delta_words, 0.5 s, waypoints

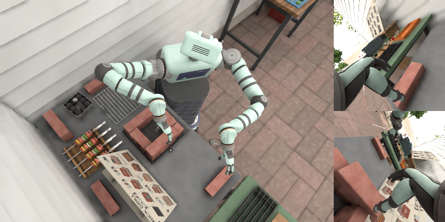R 39 1074 354, -24 94 -24, 69 0 -72, 72, tips 13 -3 104, 20 81 105, 6 82 105. L 363 1139 219, -7 97 -23, -37 19 91, 72, tips 13 3 105, 20 -82 105, 6 -82 105. Base. Camera 1295, 5 91 42, 100 -6 0

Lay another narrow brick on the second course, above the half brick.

R down 1 open 1t500500500i500500500m500500500 L right 8 down 88 near 60 tipaway 4 ccw 21 tipleft 14 close 1t500500500m500500500
